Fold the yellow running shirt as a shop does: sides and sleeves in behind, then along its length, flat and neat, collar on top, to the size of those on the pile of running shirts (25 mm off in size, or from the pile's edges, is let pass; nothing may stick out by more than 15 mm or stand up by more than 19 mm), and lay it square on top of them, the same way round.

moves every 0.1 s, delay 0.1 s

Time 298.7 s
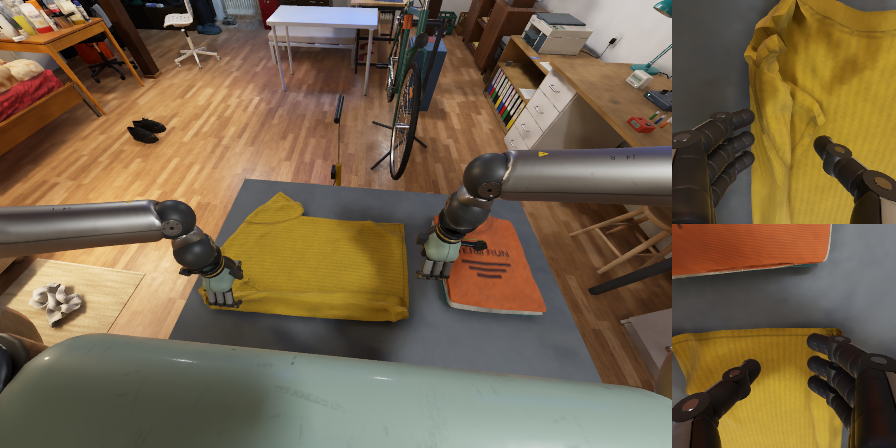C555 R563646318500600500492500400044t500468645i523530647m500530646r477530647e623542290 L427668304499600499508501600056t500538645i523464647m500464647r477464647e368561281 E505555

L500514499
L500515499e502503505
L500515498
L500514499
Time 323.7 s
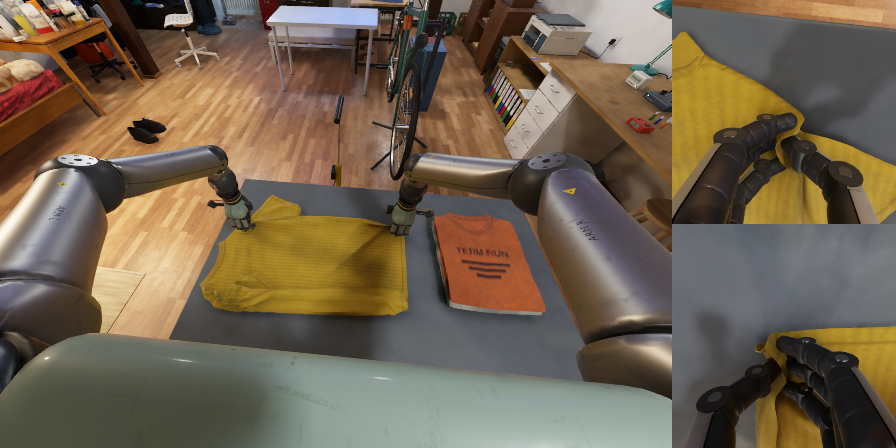C555 R558682368500600500492500400001t500490645i523502646m500509646r477499646e585567312 L415683372500600500508500600000t500506645i523502644m500488647r477499645e400569312 E505555

Rt500518491
hold
hold
R501500497 L501496498
R501495496r500495498 L501491497
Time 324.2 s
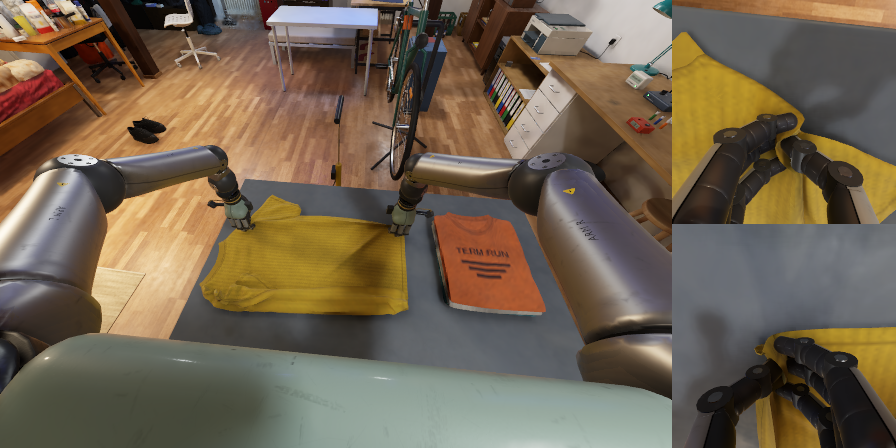C555 R558682368500600500492500400001t500490644i523500645m500509646r477496644e585567312 L415683372500600500508500600000t500506645i523503644m500488647r477499645e400569312 E505555

R501487495 L500485497
R501480494 L500480495
R501476493e507483501 L500477495
R500477493 L500478496e496486499
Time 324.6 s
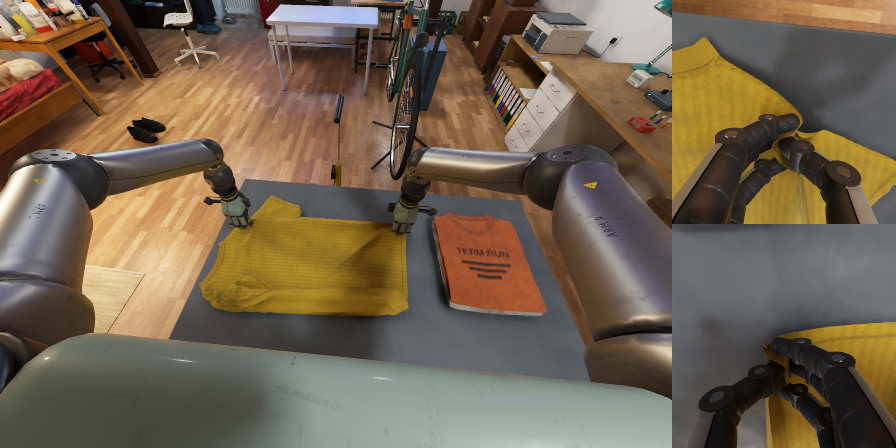C555 R558676366500600500492500400000t500492644i523497643m500510647r477495644e588563311 L415676370500600500508500600000t500503645i523504643m500486648r477500645e396566310 E505555

R501478495 L500479496
R501479495 L500479496
R501479495 L500479496
R500479495 L500479496
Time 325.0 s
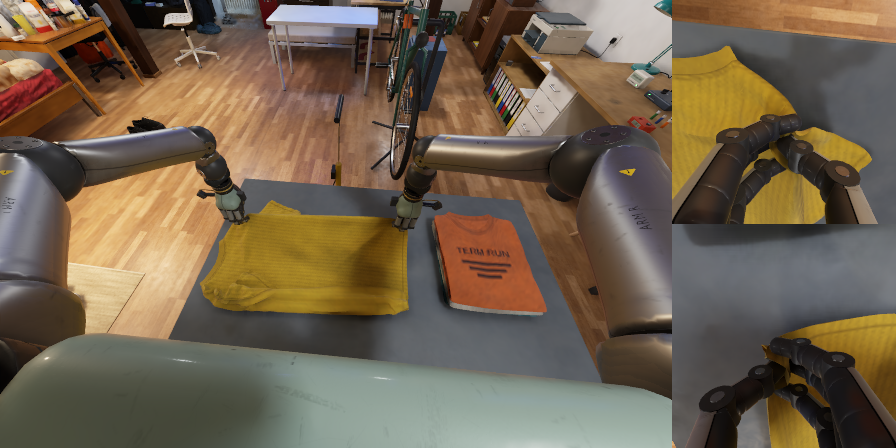C555 R558666364500600500492500400000t500493644i523497643m500510647r477494644e593555310 L415666369500600500508500600000t500502644i523506642m500485649r477500645e392559308 E505555

R500478495 L500478495
R500479494 L501479496
R501482495 L500483497
R501488496 L500488498
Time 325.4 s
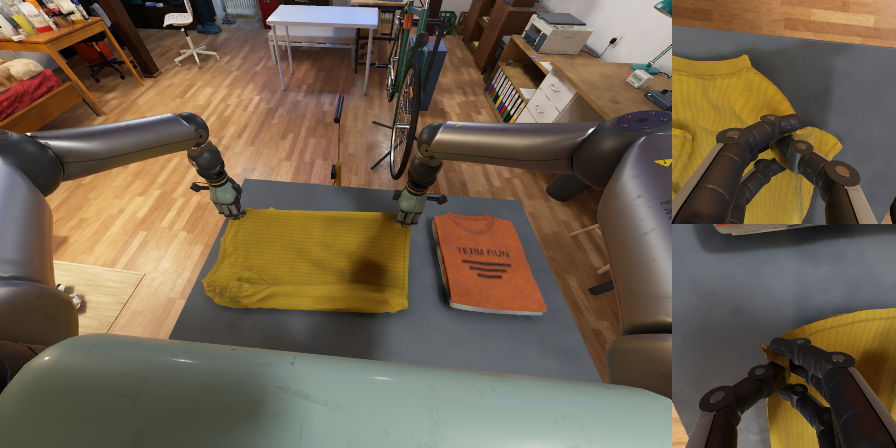C555 R558657362500600500492500400000t500493644i523497643m500510647r477494644e596550309 L415658368500600500508500600000t500502644i523506642m500485649r477500645e389555306 E505555

R501493498 L500493498
hold
L501499499
hold
hold
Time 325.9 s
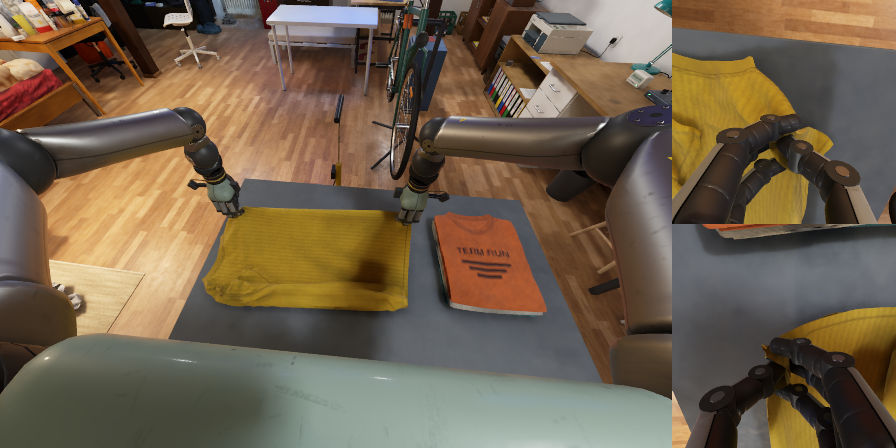C555 R558654362500600500492500400000t500493644i523497643m500510647r477494644e597548308 L415656368500600500508500600000t500502644i523506642m500485649r477500645e388553306 E505555

hold
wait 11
R500493497 L501493497
R501485494501500500500 L501485495501500500500
R501477492502500500500 L500477493502500500500
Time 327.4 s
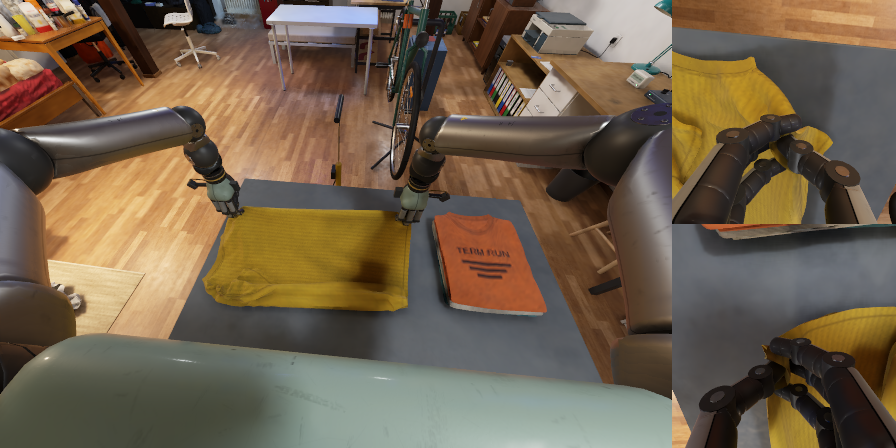C555 R557653361500600500492500400000t500493644i523497643m500510647r477494644e597547308 L415654367500600500508500600000t500502644i523506642m500485649r477500645e388553305 E505555

R501471489502500500500 L500472491502500500500e493483493
R501469488502500500500 L500470491502500500500e495480494
R501470489502500500500 L500470491e494483493
R501470490 L500471492501500500500e495483493
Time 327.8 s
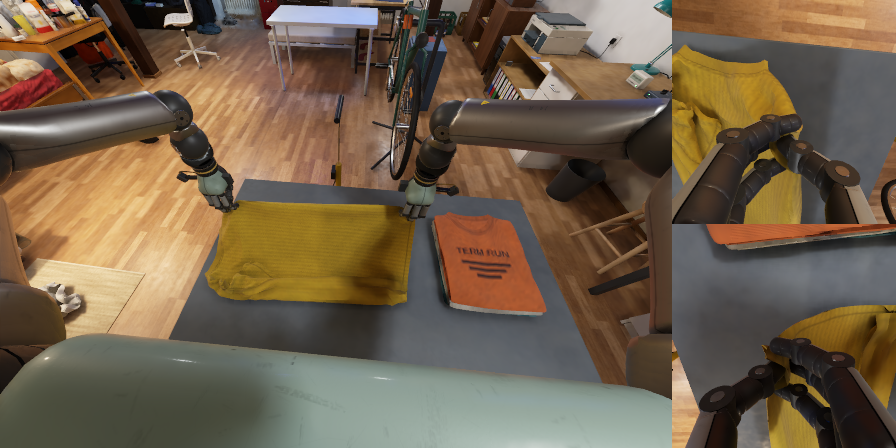C555 R558641357500600504492504400000t500493644i523497643m500510647r477494644e603540305 L415642365500600503508497600000t500502644i523506642m500485649r477500645e384546301 E505555

R501469490501500500500 L501471492502500500500e495481492
R501469489502500500500 L501471491502500500500e495482491
R501469489502500500500e505481491 L500470491502500500500e496481491
R501469489502500500500e501474491 L500470491e497483492
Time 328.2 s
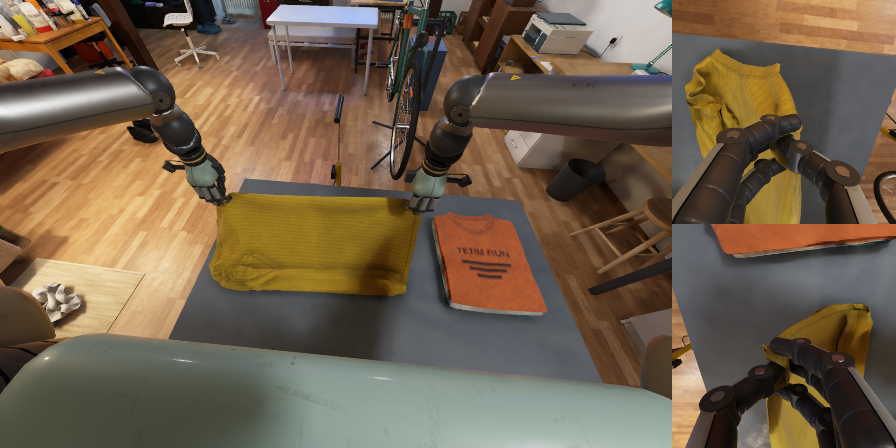C555 R558625352500600507492507401000t500493644i523497643m500510647r477494644e608530299 L415628361500600507508493599000t500502644i523506642m500485649r477500645e379536295 E505555

R501469490e500474490 L500470492501499500500e497483492
R501470490501500500500e502480490 L500471493502499500500e498483491
R501469490502500500500e503483490 L501470492502500500500e497485491
R501469491503501499500e501477488 L501469492502500500500e497486491
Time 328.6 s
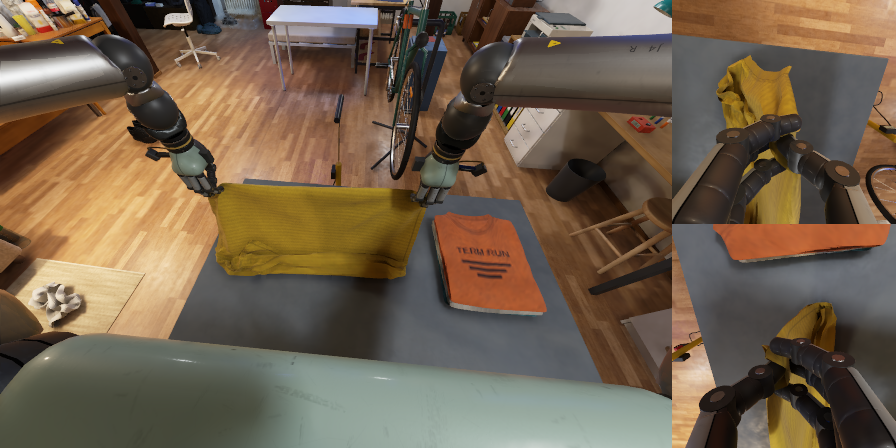C555 R558614349500600509492509401000t500493644i523497643m500510647r477494644e610522295 L415617358500600509508491599000t500502644i523506642m500485649r477500645e378531291 E505555

R501469491503500500500e499476487 L501469492503500500500e498484490
R501469491503500500500e501481487 L500470492503500499500e498485489
R501469491503500500500e500480486 L500470493503500499500e498488490
R501468492503500500500e498476484 L501470493503500500500e499486490
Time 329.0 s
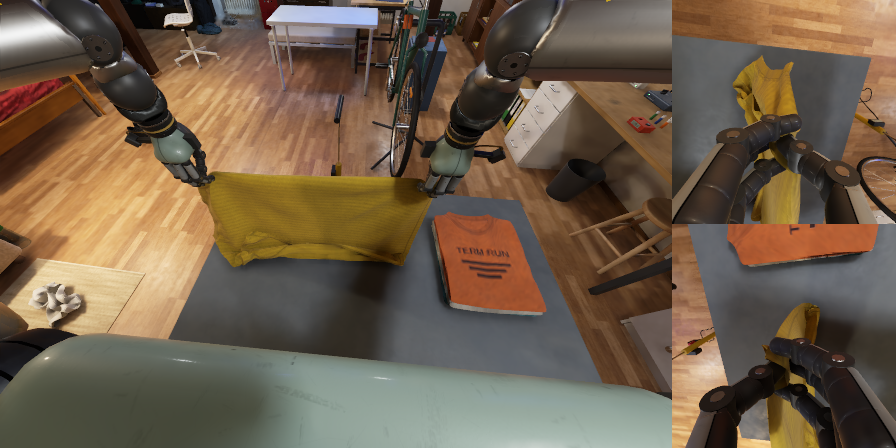C555 R558600346501599514492514401000t500493644i523497643m500510647r477494644e611513289 L415604356501599513508487599000t500502644i523506642m500485649r477500645e376525286 E505555

R501468492503500499500e499480485 L501470493504500500500e500485489
R501469491503500499500e500485486 L501469493504500500500e500486488
R501469492504500500500e499482484 L501470493503500500500e501485488
R501468493504500500500e497478481 L501470493503500500500e501486489
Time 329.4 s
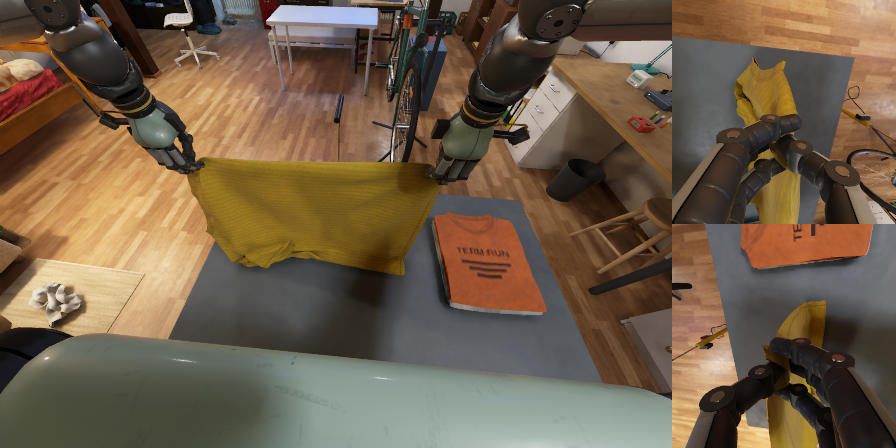C555 R558586343501598519492519402000t500493644i523497643m500510647r477494644e612504281 L415591354501598519508481598000t500502644i523506642m500485649r477500645e374519279 E505555

R502468493504500500500e497482483 L501469493504500500500e500490490
R501468492504500500500e499487485 L500469493504500500500e500491490
R501470493503500500500 L501470494504500499500e501489490
R501475494503500499500 L501476495503500500500e502488491
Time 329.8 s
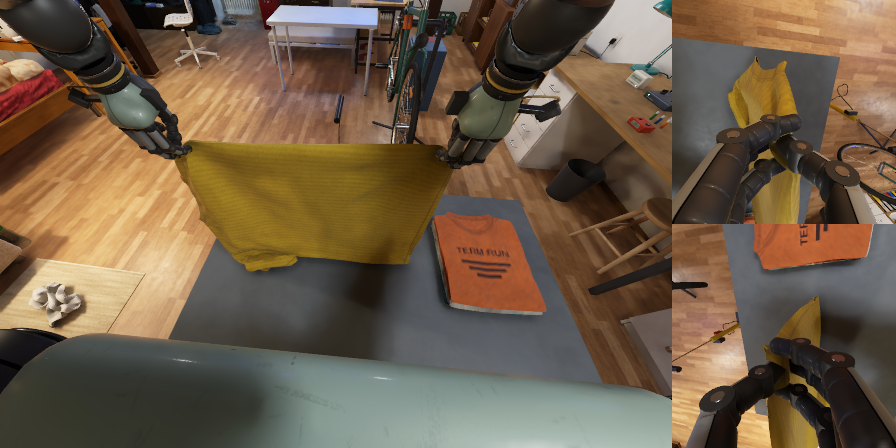C555 R558571340501597526492526404000t500493644i523497643m500510647r477494644e612495271 L415576351502597526508474596000t500502644i523506642m500485649r477500645e374513273 E505555

R501482495 L501483496502500500500e503490494
R501490497501500500500 L501490498
R501497499
hold
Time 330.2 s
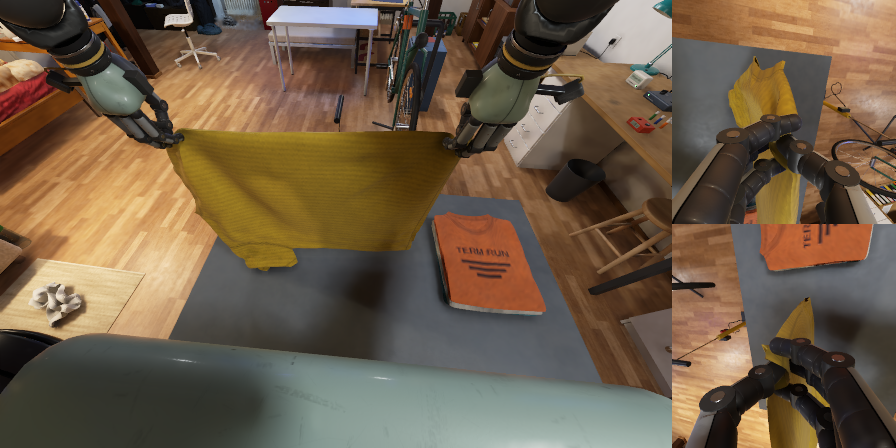C555 R558566339502596527493527404000t500493644i523497643m500510647r477494644e612493269 L415572351502596527508473596000t500502644i523506642m500485649r477500645e374510271 E505555

hold
hold
hold
L500498497
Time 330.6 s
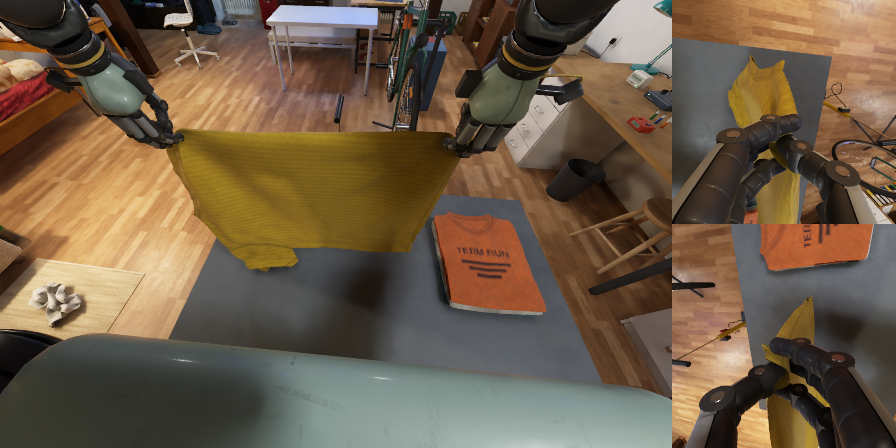C555 R558566339502596527493527404000t500493644i523497643m500510647r477494644e612493269 L415572351502596527508473596000t500502644i523506642m500485649r477500645e374510271 E505555

R501498498
L501499498
R501499498 L501499498
hold
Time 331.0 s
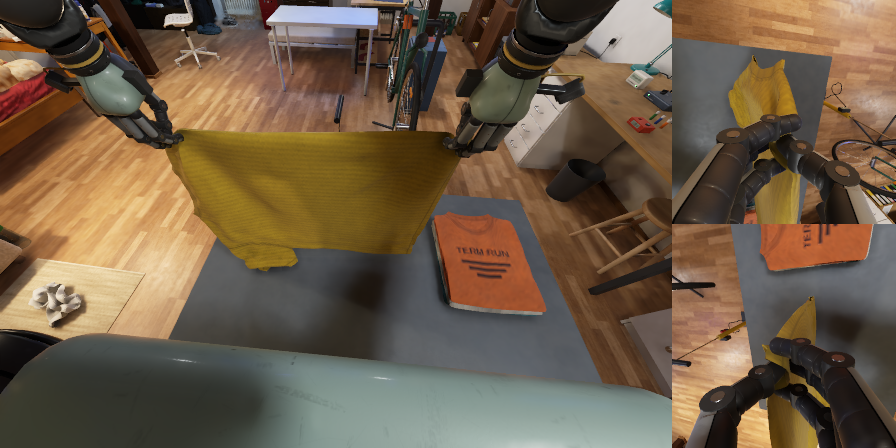C555 R558566339502596527493527404000t500493644i523497643m500510647r477494644e612493269 L415572350502596527508473596000t500502644i523506642m500485649r477500645e374511270 E505555

hold
R501498498 L500497499
R501493499e499494502 L500492499e502492501
R500486499e499487502 L501486498e502484501
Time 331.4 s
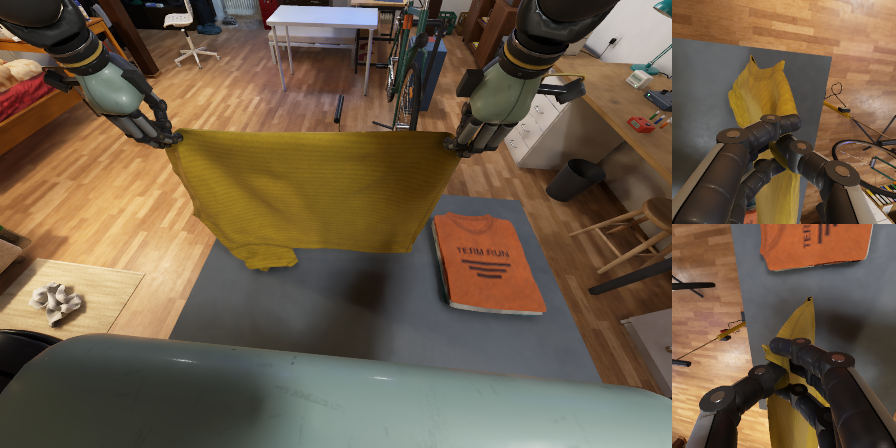C555 R558566339502596527493527404000t500493644i523497643m500510647r477494644e612493269 L415571350502596527508473596000t500502644i523506642m500485649r477500645e374511270 E505555

R500480498e499481502 L501480498e502480502
R501476498e498479501 L501475498e502478502
R501474498e498478500 L501473498e503477502
R501477498e499480501 L501476498e502478502
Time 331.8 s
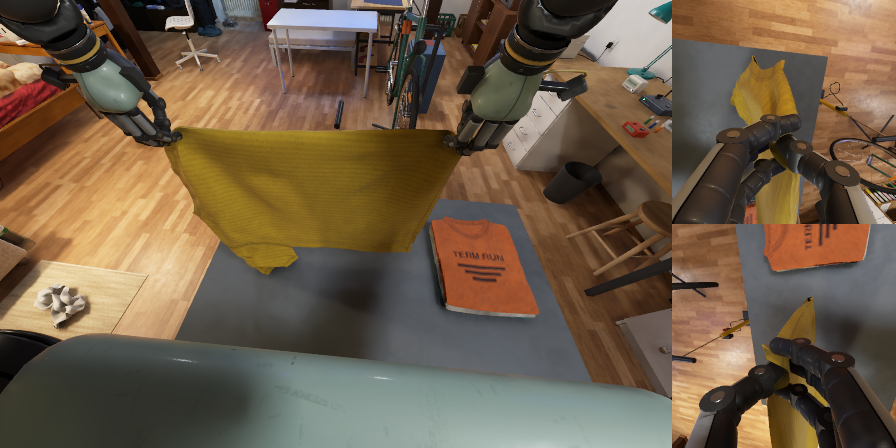C555 R558565339502596527493527404000t500493644i523497643m500510647r477494644e611494269 L415570350502596527508473596000t500502644i523506642m500485649r477500645e374511270 E505555

R501479499e499480502 L500479499e501479502
R501480499e499480502 L500480499e501479502
R501479499e499480502 L500480499e501479502
R501478498e499480501 L501478498e501479502
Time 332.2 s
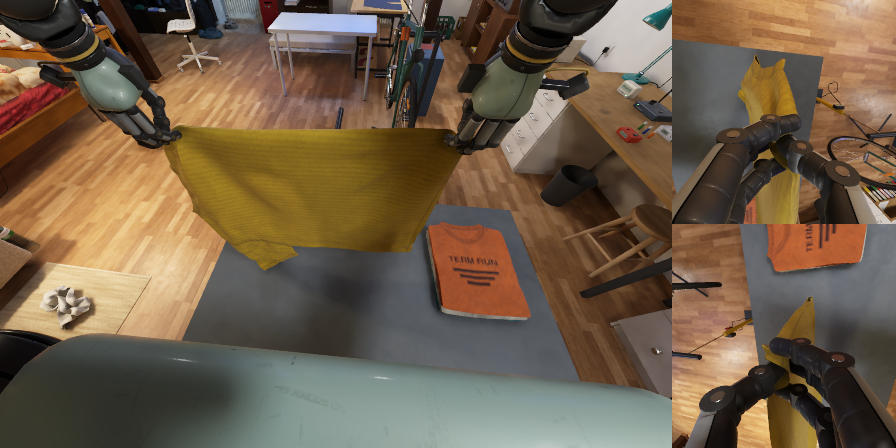C555 R558565339502596527493527404000t500493644i523497643m500510647r477494644e611494268 L415570350502596527508473596000t500502644i523506642m500485649r477500645e375511270 E505555

R501479498e499480501 L501478498e501479502
R501480498e499480502 L501479498e501479502
R501479499e499480502 L501479498e501479502
R501478499e499480502 L501478499e502479502
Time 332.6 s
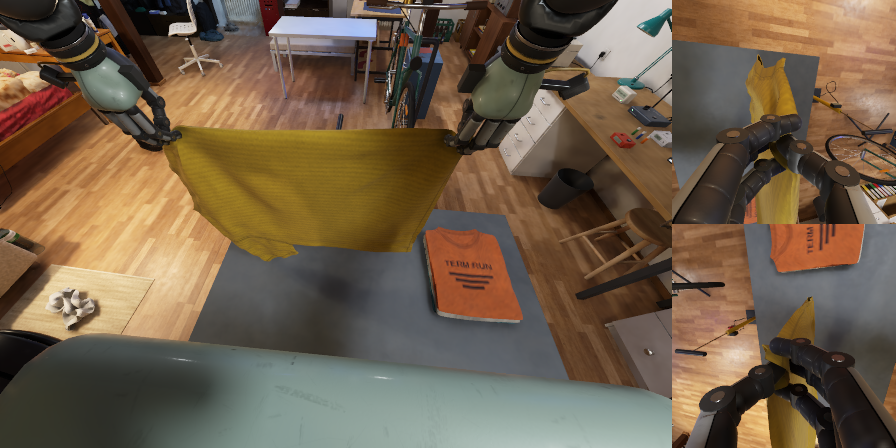C555 R558565339502596527493527404000t500493644i523497643m500510647r477494644e611494268 L415570350502596527508473596000t500502644i523506642m500485649r477500645e375511270 E505555

R501481498e500481502 L500480499e501480502
R501487498e501483503 L500486498e500482502
R501493498 L501493498
R501498498
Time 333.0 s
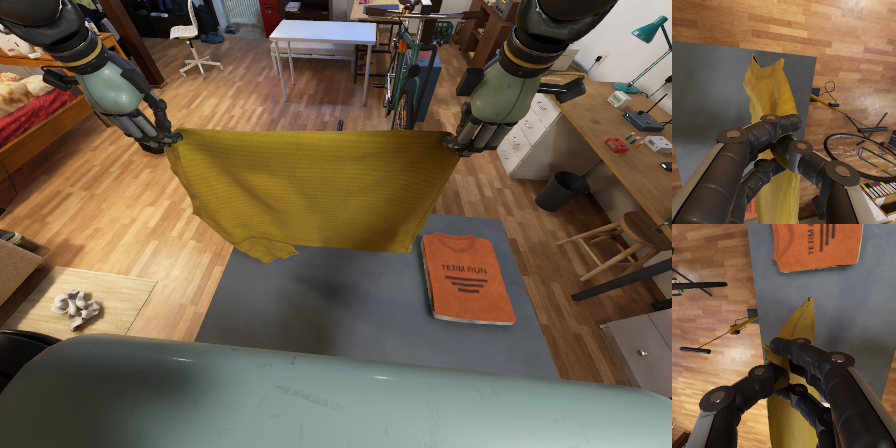C555 R558566339502596527492527404000t500493644i523497643m500510647r477494644e612494269 L415572350502596527508473596000t500502644i523506642m500485649r477500645e374511270 E505555

hold
hold
hold
hold
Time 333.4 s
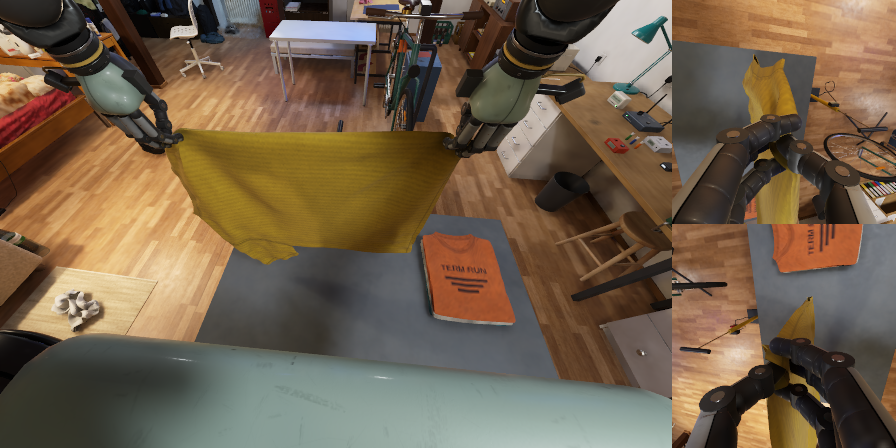C555 R558566339502596527493527404000t500493644i523497643m500510647r477494644e612493269 L415572350502596527508473596000t500502644i523506642m500485649r477500645e374510270 E505555

B497500500
B487500500
B475500500
B463500500
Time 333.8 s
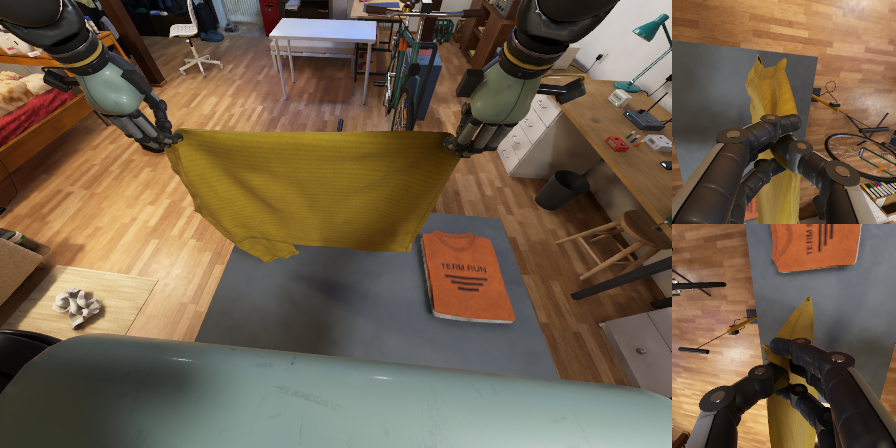C555 R558567338502596527493527404000t500493644i523497643m500510647r477494644e612493267 L415572350502596526508473596000t500502644i523506642m500485649r477500645e374510269 E505555

B454500501
B446500501
B439500501
B437500501
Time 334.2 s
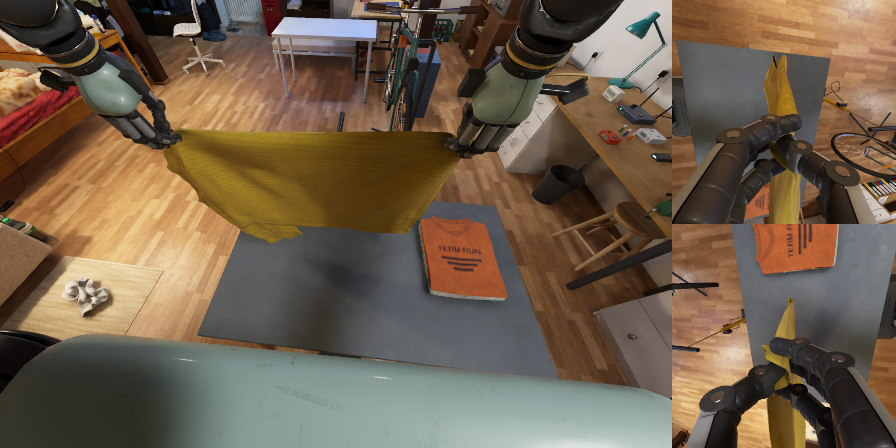C555 R558566338502596528493528404000t500493644i523497643m500510647r477494644e612493268 L415571350502596527508472596000t500502644i523506642m500485649r477500645e374510270 E505555

B436500501
Lm500518493 B439500500
B442500500
B448500501
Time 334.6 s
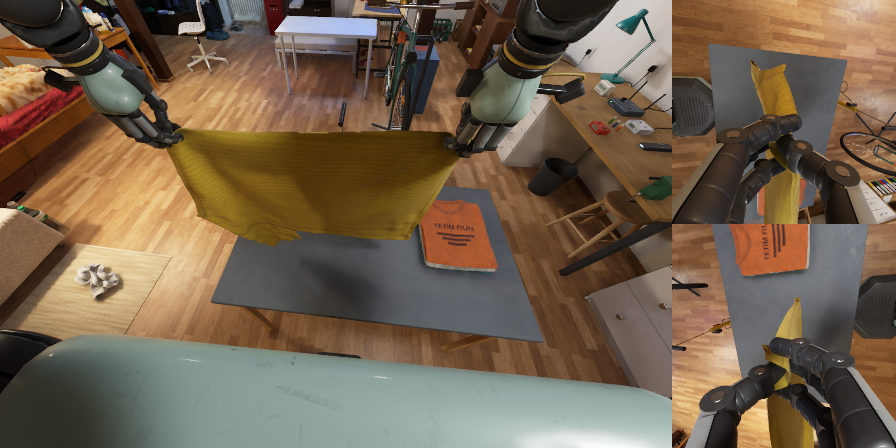C555 R558566339502596527493527404000t500493644i523497643m500510647r477494644e612493273 L416571351502596527508473596000t500502644i523506642m500485649r477500645e375510274 E505555

B455500501
B466500500
B477500500
B489500500
